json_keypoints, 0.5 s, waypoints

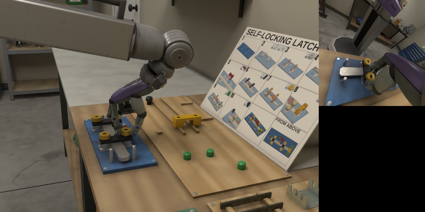R 378 548 48, 0 0 -100, -87 -49 0, 20, tips 15 29 122, 24 63 123, 6 64 122, -8 30 72, -17 30 63. Base. Camera 919 89 376, -64 68 -35, 72 69 3
{"arm": {"points": [378.3, 547.9, 168.2, 395.7, 557.5, 48.2, 361.1, 537.8, 48.2], "thumb": [14.7, 28.8, 121.8], "index": [23.5, 63.2, 122.9], "middle": [6.3, 64.1, 122.2], "ring": [-8.2, 29.7, 72.2], "little": [-16.7, 30.4, 63.1]}, "base": [0.0, 0.0, 0.000]}

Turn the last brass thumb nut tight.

{"arm": {"points": [376.9, 547.8, 168.0, 388.4, 541.9, 48.0, 365.8, 553.5, 47.9], "thumb": [15.6, 40.2, 118.5], "index": [22.8, 59.7, 122.1], "middle": [6.1, 60.1, 121.1], "ring": [-8.1, 28.3, 65.1], "little": [-16.2, 30.2, 58.5]}, "base": [0.0, -0.1, 0.000]}
